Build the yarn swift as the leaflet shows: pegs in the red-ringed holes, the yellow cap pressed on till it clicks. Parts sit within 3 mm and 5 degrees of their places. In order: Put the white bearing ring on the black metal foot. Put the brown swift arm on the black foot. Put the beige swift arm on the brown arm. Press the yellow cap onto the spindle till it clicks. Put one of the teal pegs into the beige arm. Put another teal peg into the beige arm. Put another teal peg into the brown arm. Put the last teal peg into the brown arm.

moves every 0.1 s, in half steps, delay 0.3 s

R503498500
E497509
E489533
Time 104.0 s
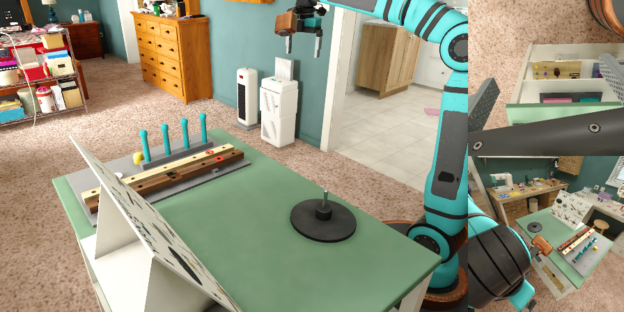C529 R564571571500600500574500432110

E478567
E468600
E460623
E458631
E460623
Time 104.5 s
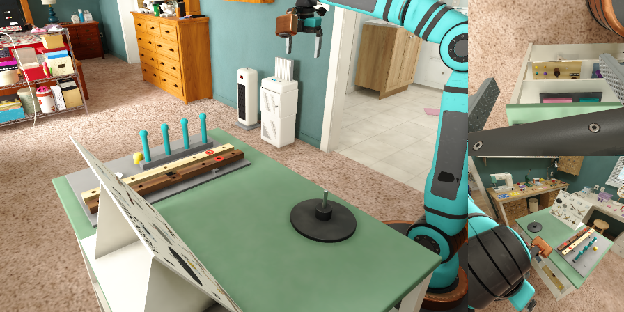C529 R564571571500600500574500432110

E468598
E480563
hold
hold
hold
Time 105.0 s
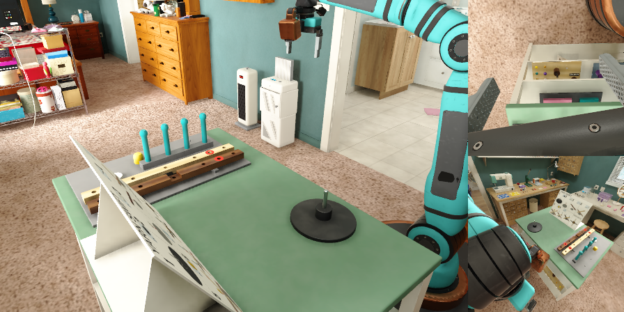C529 R564571571500600500574500432110

hold
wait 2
R485500487499502501500
R463502471500504503496
R433506450498510504500
R412508435498514507497
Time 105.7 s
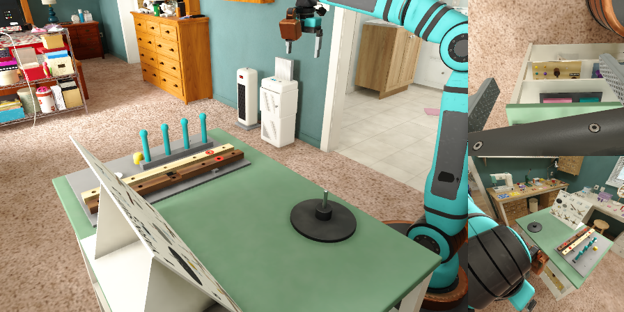C529 R564571570500600500574500432110

R398508426497518508500
R394508423497520511496
R393508422496520510500
R391510421496520510497
R391510421497518510500
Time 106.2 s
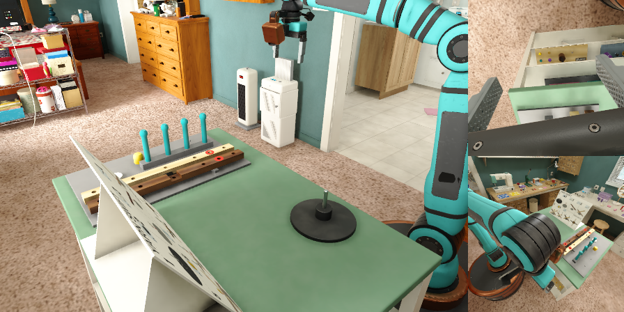C529 R547573559496600499567502426099

R390510420496518512497
R391510421496520512500
R392510421497520512497
R390510423496520510500
R391508422496520511496
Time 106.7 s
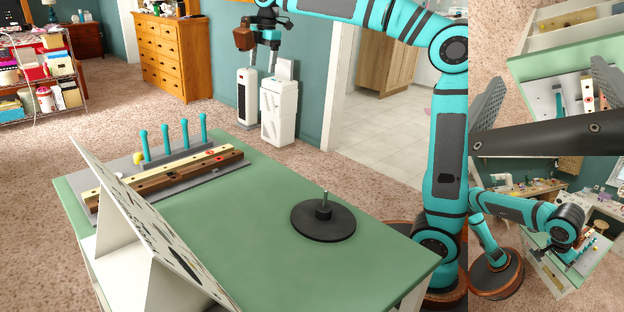C529 R522576541489599498555504417093

R390508421496520511500
R391508422496518512497
R391510422497518512500
R390510422495518511497
R391508422496520511500
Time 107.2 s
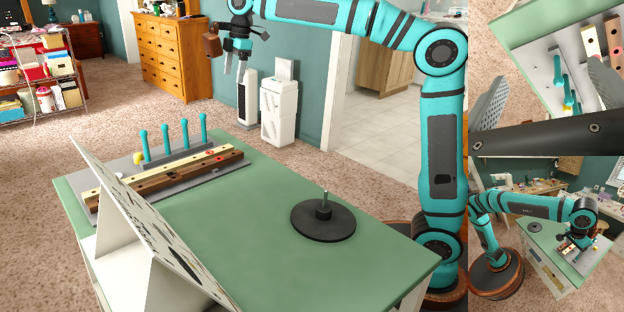C529 R495579522481598498540506408083

R390508422497520509497
R390508424497520509500
R389510424497520512497
R392510424497520512500
R392508422497520512496
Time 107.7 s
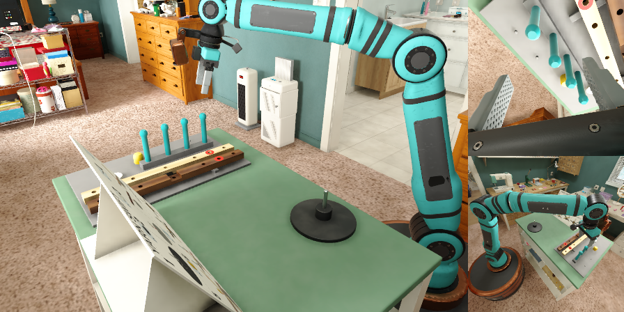C529 R470581505475597499525506403077

R393508422496518509500
R391508424496518510497
R391512423496518512500
R393516423497520512497
R395524424497520512500
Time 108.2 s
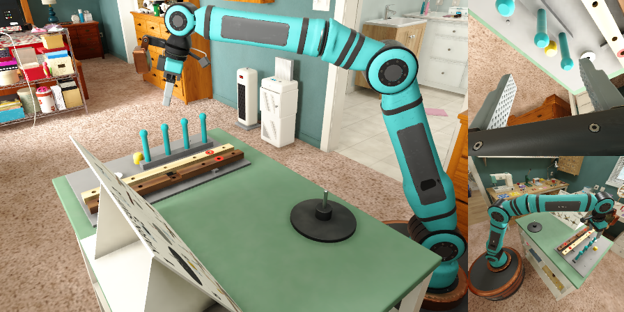C529 R445584488468595501510505401067

R397534428496520510497
R402550432496518510500
R412566440496518510497
R433588452497518510500
R455606468497516508500
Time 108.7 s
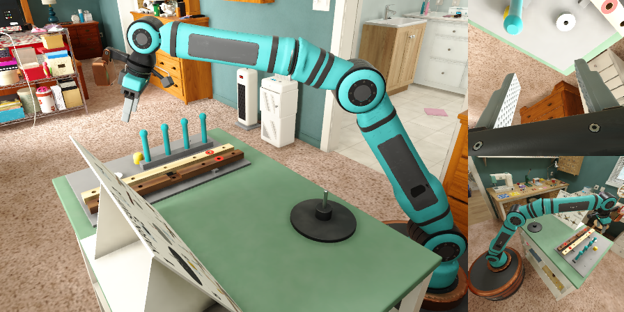C529 R421591472462592504494502400061

R478614482499510506500
R493610493
R502590500
R504566501
R504536501
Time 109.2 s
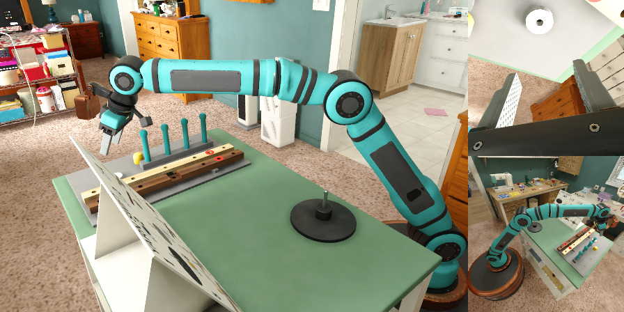C529 R411612464458590507484500401058

hold
hold
hold
hold
hold
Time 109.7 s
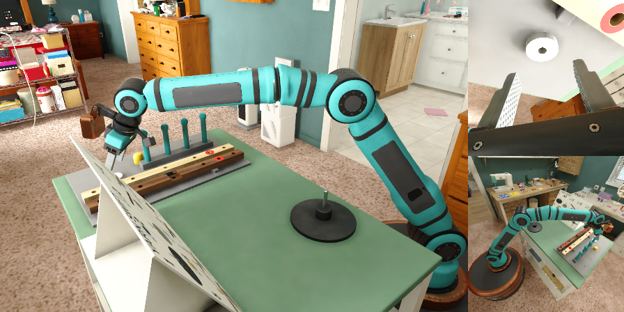C529 R411623464457590507484500401058

hold
R504492501
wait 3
R500510500
R498524500
R494540503
R494544503
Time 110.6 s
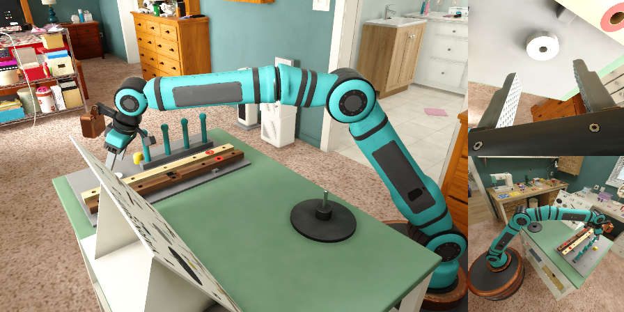C529 R411623465457590507484500401058

R494540503
R496530501
R498516500
hold
hold
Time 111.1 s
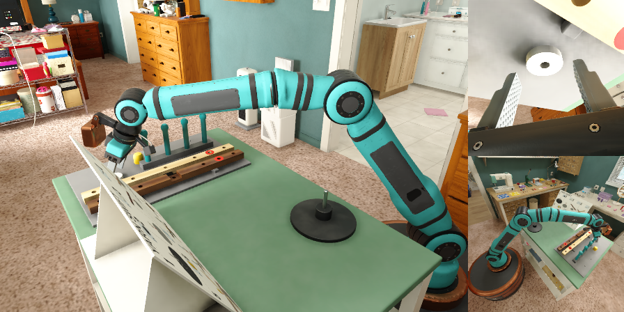C529 R410632465457590507484500401058

R504496499500500500460
R504496499500500500460
R504496499500500500460
R502496502500500500462
hold
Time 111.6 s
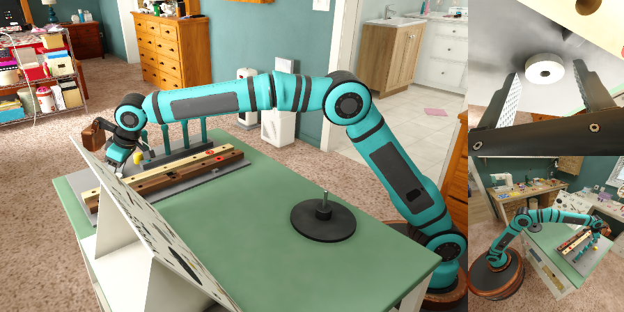C529 R409634465457590507484500401054

hold
hold
R504476499
R508454497
R529428489500496500500
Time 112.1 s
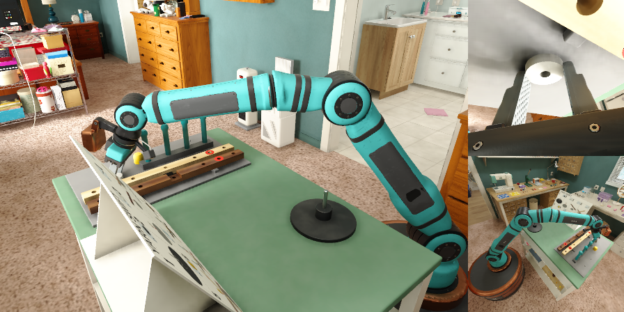C529 R409634465457590507484500401037

R554420481500494500500
R589430470500490500500
R612446462500488500500
R625466456500486500500
R630476454500486500500
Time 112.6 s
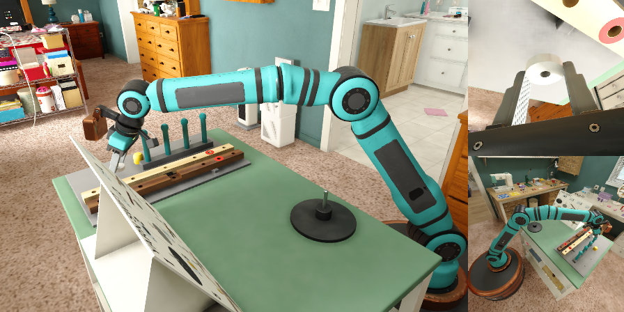C529 R417621462457590506487500401037

R631482453500486500500
R632482456500486498500
R632482455498486498500
R631482456498486498500
R632482454498486498500
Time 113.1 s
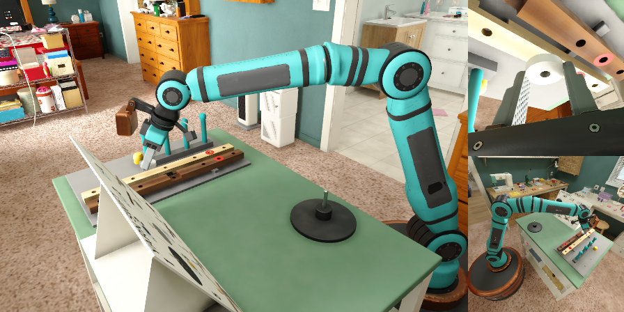C529 R442616453456590502497501400037

R631482455500486500500
R632482454500486500500
R631482455500486500500
R632482456500484498500
R632482454500484498500
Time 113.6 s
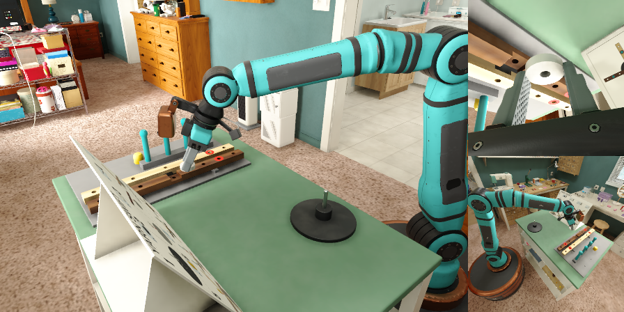C529 R471613443456590497508500400037

R631482453498486498500
R631482454498486498500
R632484455498486498500
R632484455500486500500
R632482454500486500500
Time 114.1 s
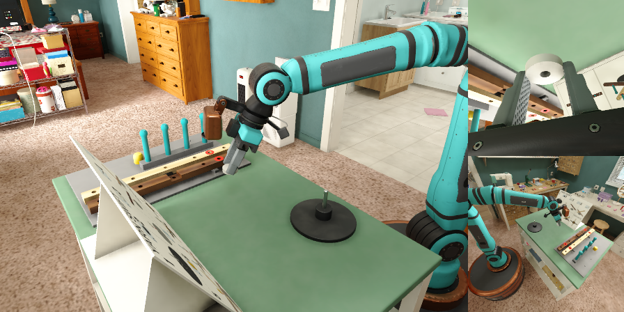C529 R503609432457590492520500402037

R631482454500486500500
R631482455499486498500
R630484455499486498500
R625494456499486497500
R615506461500488500500
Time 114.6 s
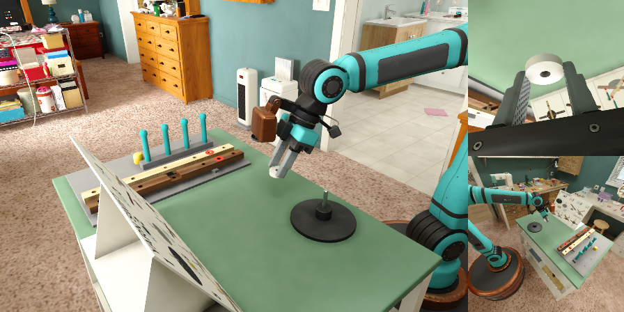C529 R528607423458590488529501404037

R582522473500490500500
R547532484
R517526494
hold
R502502501
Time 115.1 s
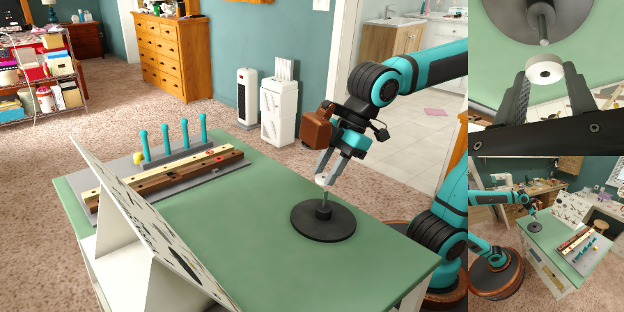C529 R553608414459590485538501407037

hold
hold
hold
hold
R501498503
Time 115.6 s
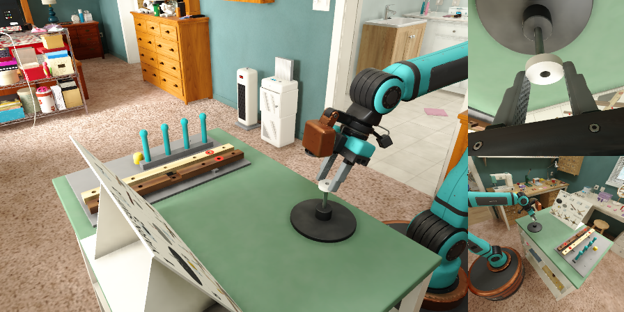C529 R554611414460590484538501408037

hold
hold
R501498503
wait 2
R501500503
R500504504
R502508505
R502510505498500499500
R503510503
R502512501
R502512501
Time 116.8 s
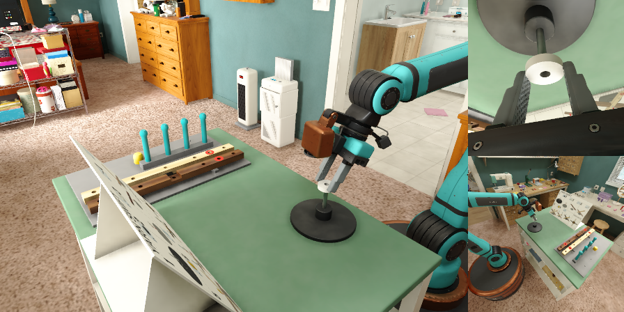C529 R553612414460590484538501408037

R502512501
R502512501
R502512501
R502512501
R501512503
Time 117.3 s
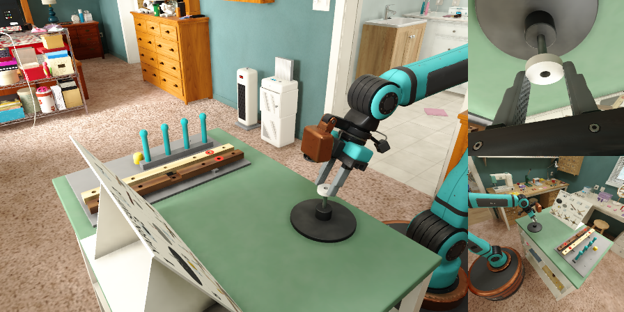C529 R553615414460590483538500408037

R501512503
R501512503
R502512501
R502512501
R502512501
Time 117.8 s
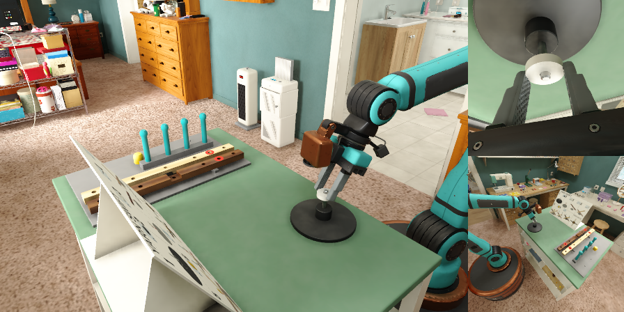C529 R553618415461590483538500408037

R502510501
R501510503
R501510503
R501512503
R502512501
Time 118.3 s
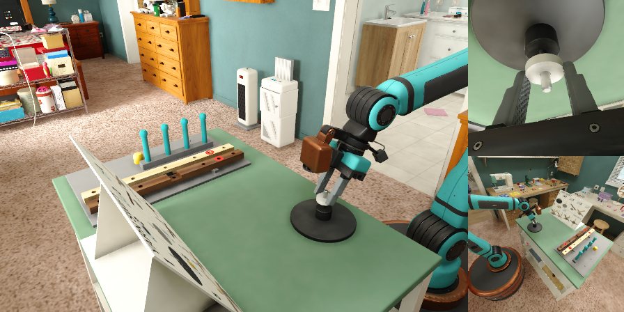C529 R553621414461590483538500408037

R502514501
R502512501
R502512501
R501508503
hold
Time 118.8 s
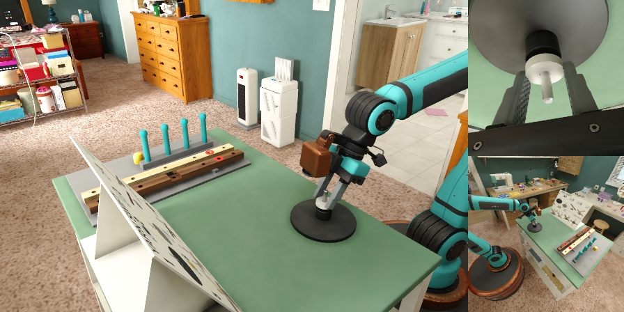C529 R553625414461590484538500408037

hold
R502498501
hold
hold
hold
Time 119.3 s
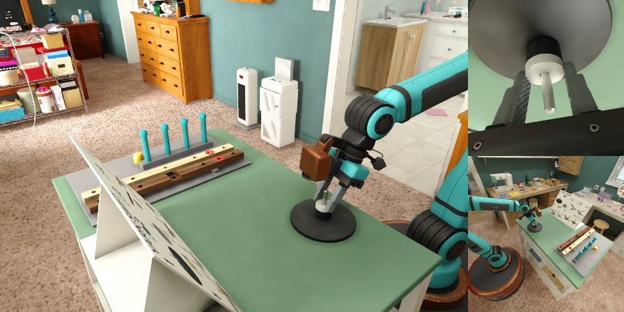C529 R553626415460590483538500408037

R502498501500500500527
hold
hold
hold
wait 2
R501476503
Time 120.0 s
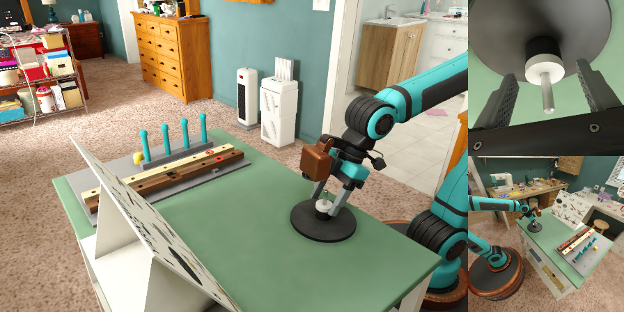C529 R553626414461590484538500408064

R501450503
R497416503
R491396507500498500497
R464396520500496500500
R435414536500494500500
R407446549500494500500
R392472557500492500495
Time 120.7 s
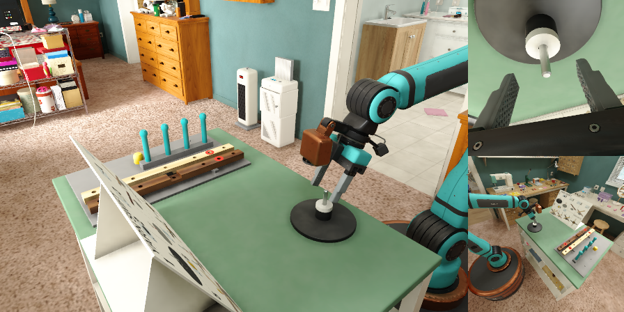C529 R552612415461590483539500408061

R384494562500492500500
R382506564502492501500
R383512563502494501500
R384514562502494501495
R385514562500492500500
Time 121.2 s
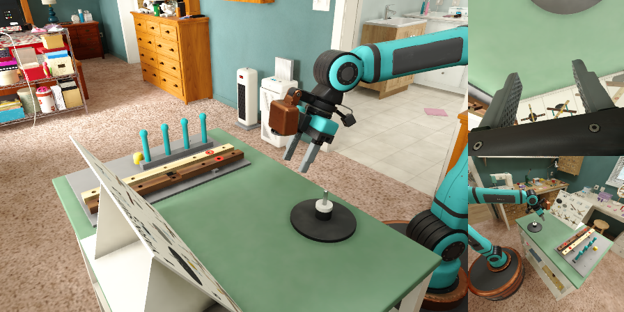C529 R531603426462591481544499410056

R383516563500492500500
R384514562502492501500
R385514561502494501495
R386514561502494501500
R387516561500492500500
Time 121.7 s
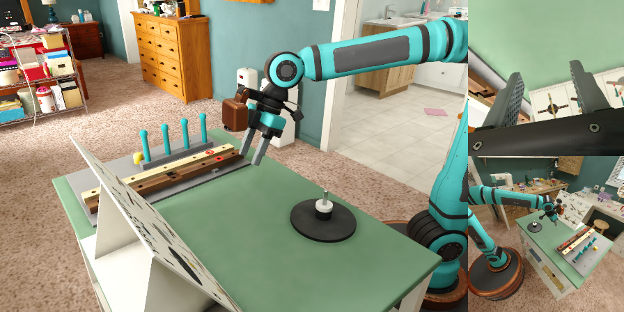C529 R507606438464591479549499413051

R387516560500492500500
R387518559502492501496
R395524556501494503500
R407534549501494503500
R439542533
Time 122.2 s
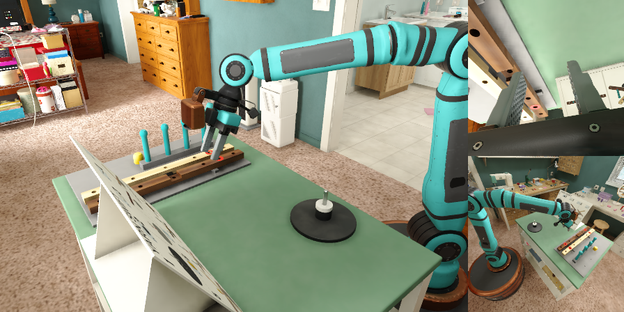C529 R481610452466591477554499416046

R468542519
R492528504
R499512502500500500500
hold
hold
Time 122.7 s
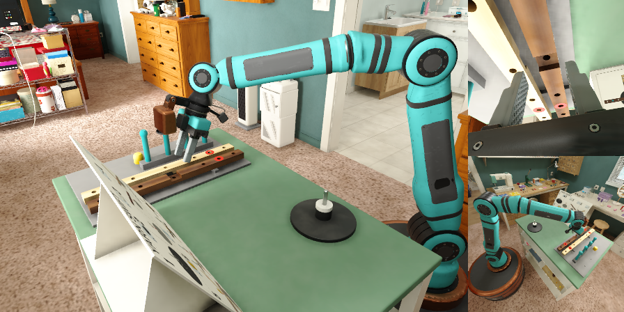C529 R462619462466591476557500418042

hold
R504496501
hold
R506496499
hold
R506496499
hold
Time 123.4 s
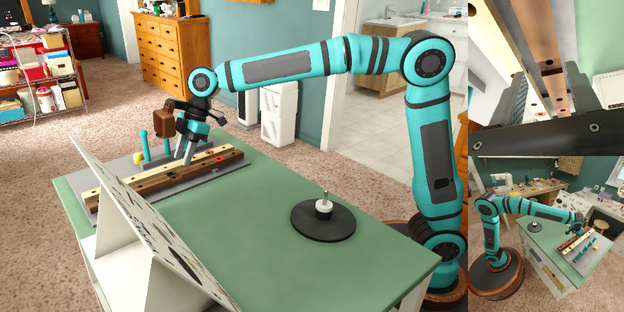C529 R462620462466591476557500418042

hold
R500510497
R496524492
R496540492
R497544493
R501542498
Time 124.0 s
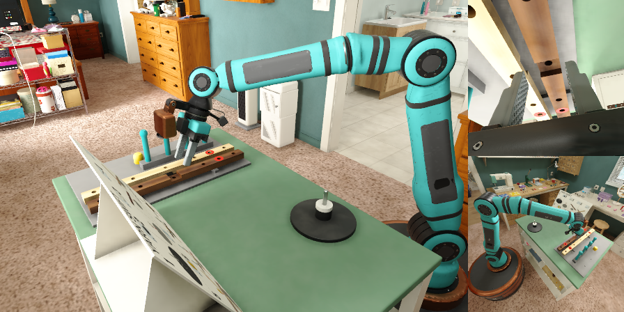C529 R462621461466591476557500418042

R501534498
hold
R503506500
hold
R503498500500500500460
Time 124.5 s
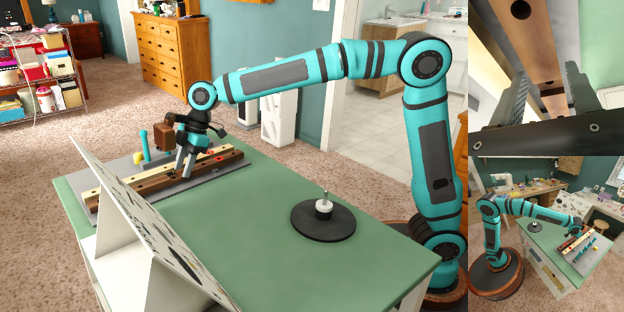C529 R461630460466591476557500418042

R502498501500500500460
R502498501500500500464
hold
hold
hold
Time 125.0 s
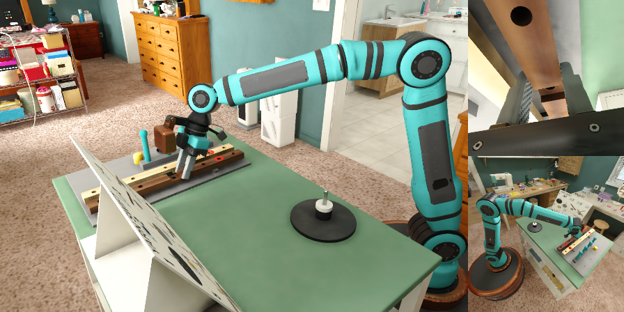C529 R461631460466591476557500418032

R503474500
R506450499502502501500
R517416493500512503500
R533400484499526502500
R557402473499536502500
R578420461499542502500
R593442452499544502500
